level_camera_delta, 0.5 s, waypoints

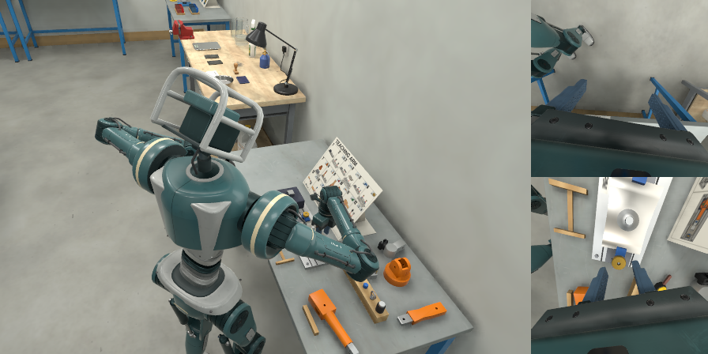R 275 1055 979, 0 100 0, 72 0 69, 43. L -263 1026 1198, 0 100 0, -17 0 99, 110. Base. Camera 1956, 3 62 78, 100 -5 0

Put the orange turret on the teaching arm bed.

R500490500500499500500 L500501500500500500500 B500500500
